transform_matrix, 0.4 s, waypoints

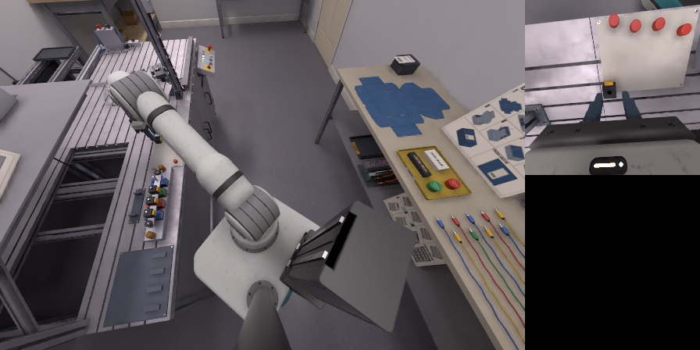R 759 -87 59, -1 0 -100, -67 74 1, 35. Base. Camera -38 96 734, 28 -40 -87, -82 -57 0
matrix: -0.741 -0.672 -0.006 0.759 -0.672 0.741 0.002 -0.087 0.003 0.006 -1.000 0.059; gripper: 0.035
base: 0.000 0.000 0.000

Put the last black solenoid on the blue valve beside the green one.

matrix: -0.741 -0.671 0.000 0.766 -0.671 0.741 0.000 -0.090 0.000 0.000 -1.000 0.049
